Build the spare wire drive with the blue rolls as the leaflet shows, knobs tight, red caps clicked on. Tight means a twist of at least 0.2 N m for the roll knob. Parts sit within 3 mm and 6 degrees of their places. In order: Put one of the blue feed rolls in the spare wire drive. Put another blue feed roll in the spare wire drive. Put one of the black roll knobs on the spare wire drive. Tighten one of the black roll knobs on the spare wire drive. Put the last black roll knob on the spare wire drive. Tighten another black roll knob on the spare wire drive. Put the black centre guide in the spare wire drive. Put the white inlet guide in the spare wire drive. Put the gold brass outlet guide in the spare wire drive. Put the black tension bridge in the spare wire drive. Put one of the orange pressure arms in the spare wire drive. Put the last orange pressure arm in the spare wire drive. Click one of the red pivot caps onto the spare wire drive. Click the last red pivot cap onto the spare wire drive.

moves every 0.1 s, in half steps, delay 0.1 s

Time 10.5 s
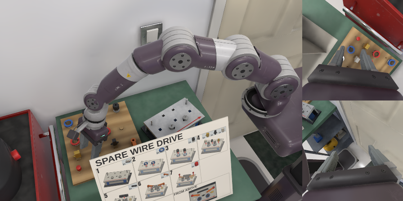C551 R665677465433574508523509597094e695568445 L445695352476593474428500569049e515600372

hold
hold
L504498502
hold
hold
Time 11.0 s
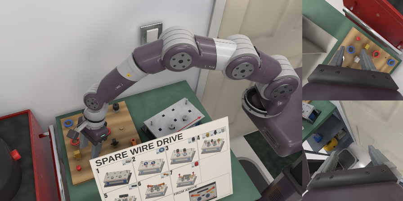C551 R665677465433574508523509597094e695568445 L445695352476593474428500569049e515600372

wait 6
L502502498
L500508498
L500522496
L500536494
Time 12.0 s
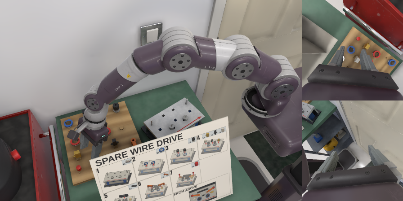C551 R665677465433574508523509597094e695568445 L445696352476593474428500569049e515601372

L500550494
L498554496
L500552498500500502500
L500546498
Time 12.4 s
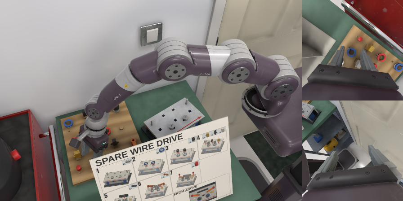C551 R665677465433574508523509597094e695568445 L444708351476594474428500569049e511611371

L502536500
L504524500
L502514500
L502506500
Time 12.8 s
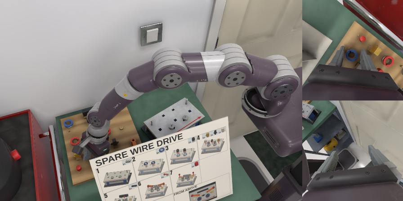C551 R665677465433574508523509597094e695568445 L444716350475593474428500569049e510616371

hold
hold
L502498500500500500460
L502498500500500500460
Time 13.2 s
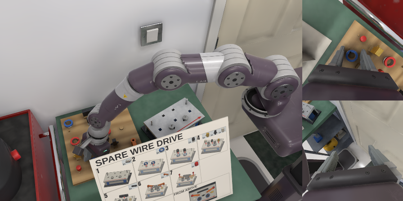C551 R665677465433574508523509597094e695568445 L444716351475593474428500569049e510616371

L502498500500500500460
L502496500498500500490
L502496500498500500490
L502498500500500500490
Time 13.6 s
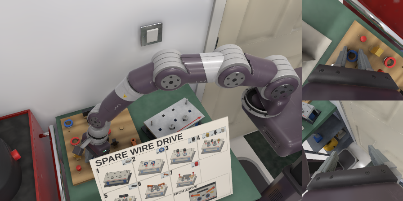C551 R665677465433574508523509597094e695568445 L444716350475593474427500569034e510617371

hold
hold
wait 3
L504480500
L506458502500498502500
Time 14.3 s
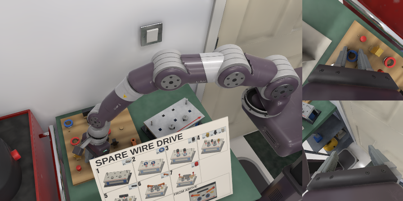C551 R665677465433574508523509597094e695568445 L444716350475593474427500569034e510617371

L518428507500488500500
L539412514500476498500
L568420526500458500500
L596442536500442498500
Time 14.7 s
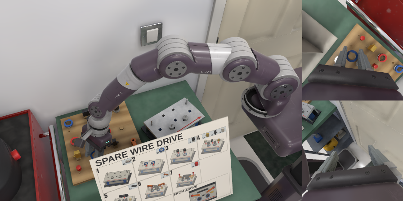C551 R665677465433574508523509597094e695568446 L450701353478593471419499559034e516599374

L615468545500434498500
L623488548500430498500
L627496550500428496500
L629498550500428496500
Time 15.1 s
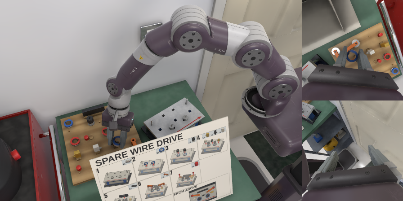C551 R665677465433574508523509597094e695567445 L474695362494593464401498513034e524588382

L629500550500428498500
L629500552502428498500
L624498552502436498500
L613498547502446498500
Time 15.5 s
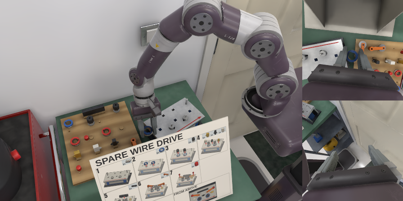C551 R665677465433574508523509597094e695567445 L498696372510593466405498467034e529583387

L588498537502462496500
L560498524500478496500
L531502512500490498500
L512506505
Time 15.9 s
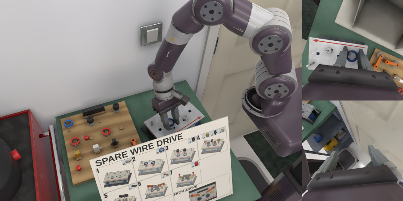C551 R665677465433574508523509597094e695567445 L518695380520593470419499442034e535579390

L504512502502498500500
L502516500
L502510498
hold
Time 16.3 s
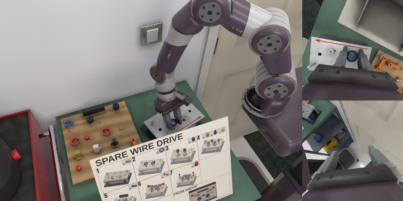C551 R665677465433574508523509597094e695568445 L519698381521593471420500440034e534581391

L500498500
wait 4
L500500498
hold
hold
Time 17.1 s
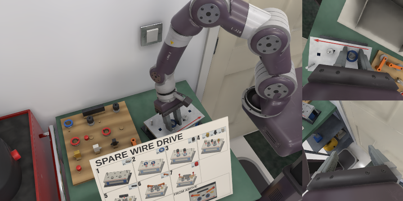C551 R665677465433574508523509597094e695568445 L519699381521593471420500440034e534581391

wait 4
L500500500
L500502502
L502506502
L502508502
L502506502
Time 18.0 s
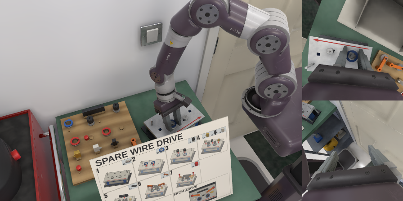C551 R665677465433574508523509597094e695568445 L519700381521593471420500440034e533583391

L500504502
L500504500
L502506498
L502506498
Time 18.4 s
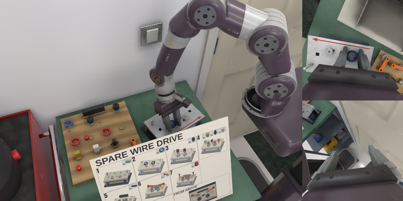C551 R665677465433574508523509597094e695568445 L519702381521593471420500440034e532584392

L502508500
L502508500
L502506500
L500504500
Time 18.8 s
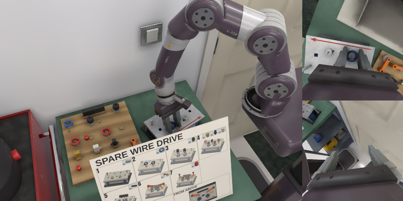C551 R665677465433574508523509597094e695568445 L519704381521593471420500440034e531585392

hold
L502500498
hold
hold
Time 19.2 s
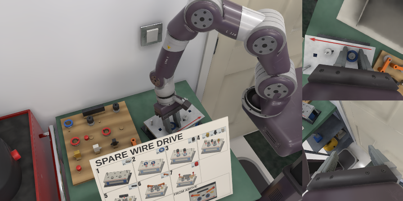C551 R665677465433574508523509597094e695568445 L519704381521594472420500440034e531585392

L500500500498498498510
hold
L500500498500500500500
hold
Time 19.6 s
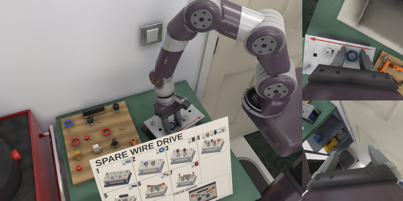C551 R665677465433574508523509597094e695568445 L519704381522593471420500440044e531586392

hold
hold
L500490500
L500480502502496502500
L495482514508480507500
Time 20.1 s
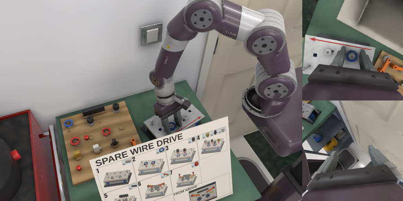C551 R665677465433574508523509597094e695568445 L519703381521593471420500440044e532584392

L488490525513462513500
L476496528513444517500
L465500524513432517500
L459500517509426515500
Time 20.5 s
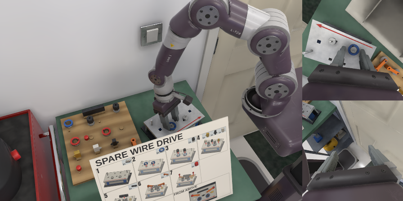C551 R665677465433574508523509597094e695568445 L516701386519597484439499421044e533582389

L458500507505422512500
L468500500502422504500
L476498499502424496506
L482498505501424490500
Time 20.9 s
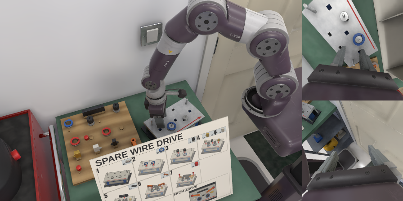C551 R665677465433574508523509597094e695568445 L507701388516599498493499400044e530583385

L489498513505424486500
L494498526511426479500
L497496540516428473500
L483496555522432475500
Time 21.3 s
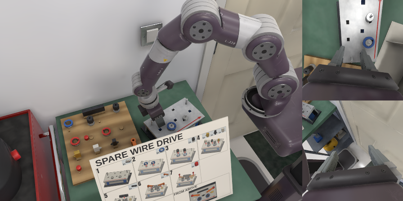C551 R665677465433574508523509597094e695568445 L504701392526595517555500416050e525588380

L464496564525432478500
L438496560523428485500
L413496548519424491500
L394498533516426495500
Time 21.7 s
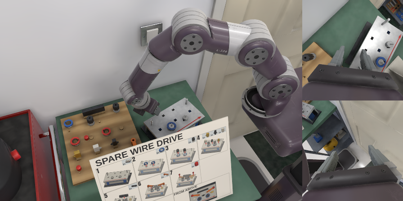C551 R665677465433574508523509597094e695568445 L494700405523586546590499456050e520595378

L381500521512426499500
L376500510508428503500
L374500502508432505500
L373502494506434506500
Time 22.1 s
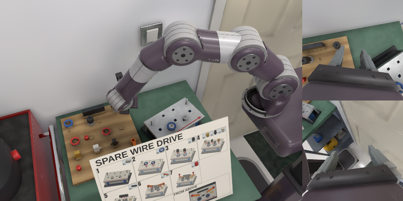C551 R665677465433574508523509597094e695568445 L471700409499582557600499503050e517601377

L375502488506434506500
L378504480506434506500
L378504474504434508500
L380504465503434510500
